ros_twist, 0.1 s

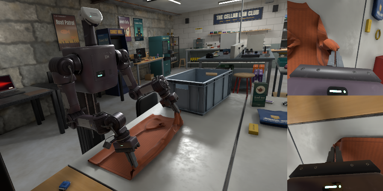R 506 -243 79, 34 1 -94, -94 -3 -34, 4. L 506 229 147, 47 24 -85, 87 2 49, 4. Base. Camera 927 -718 589, -56 78 -30, 83 56 -8

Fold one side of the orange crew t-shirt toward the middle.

right_twist: {linear: {x: 0.020, y: 0.005, z: -0.003}, angular: {x: 0.04, y: 0.24, z: -0.01}}
right_gripper: {position: 0.002}
left_twist: {linear: {x: 0.028, y: 0.000, z: 0.005}, angular: {x: -0.05, y: 0.23, z: -0.22}}
left_gripper: {position: 0.001}
cmd_vel: {linear: {x: 0.000, y: 0.000}, angular: {z: 0.00}}
